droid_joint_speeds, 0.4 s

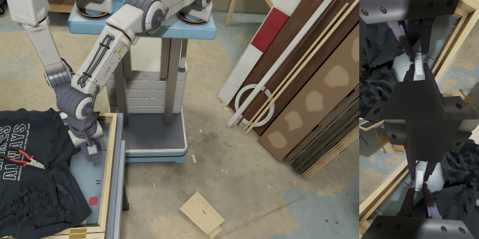R joints 14 59 125 140 49 -4, 740 -176 20, 63 35 -69, 48 -88 0, 20. L joints -35 77 43 1 61 -117, 767 -160 24, -1 -1 -100, -48 88 0, 24. Torso joints 809. Camera 1173 7 702, -63 13 -77, 9 99 10

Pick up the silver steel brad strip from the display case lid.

[0.00, 0.00, 0.00, 0.00, 0.00, 0.00, 0.77, -0.01, 0.02, -0.02, 0.00, 0.00, 0.01, 0.70, 0.000]
